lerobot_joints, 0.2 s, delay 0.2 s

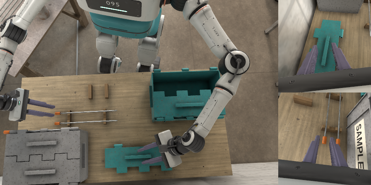R joints 50 38 -32 64 -91 97 -94, 533 -239 66, -7 64 -76, 96 24 12, 28. L joints 85 47 -94 68 -58 51 -51, 644 213 117, 33 -58 -75, -86 -51 2, 40. Torso joints 313. Base. Camera 613 185 1074, -24 -4 -97, -20 98 0
{"right_j1.pos": 49.6, "right_j2.pos": 37.7, "right_j3.pos": -32.0, "right_j4.pos": 63.6, "right_j5.pos": -90.7, "right_j6.pos": 97.1, "right_j7.pos": -94.3, "right_grip.pos": 22, "left_j1.pos": 84.7, "left_j2.pos": 46.8, "left_j3.pos": -94.0, "left_j4.pos": 68.3, "left_j5.pos": -58.2, "left_j6.pos": 51.1, "left_j7.pos": -51.0, "left_grip.pos": 31, "t1.pos": 313.3, "forward.pos": 0.0, "left.pos": 0.0, "turn_left.pos": 0.0}

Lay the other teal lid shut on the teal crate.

{"right_j1.pos": 49.6, "right_j2.pos": 37.7, "right_j3.pos": -32.0, "right_j4.pos": 63.7, "right_j5.pos": -90.7, "right_j6.pos": 97.1, "right_j7.pos": -94.3, "right_grip.pos": 22, "left_j1.pos": 79.7, "left_j2.pos": 33.3, "left_j3.pos": -87.9, "left_j4.pos": 42.7, "left_j5.pos": -50.9, "left_j6.pos": 67.3, "left_j7.pos": -78.6, "left_grip.pos": 31, "t1.pos": 313.3, "forward.pos": 0.0, "left.pos": 0.0, "turn_left.pos": 0.0}
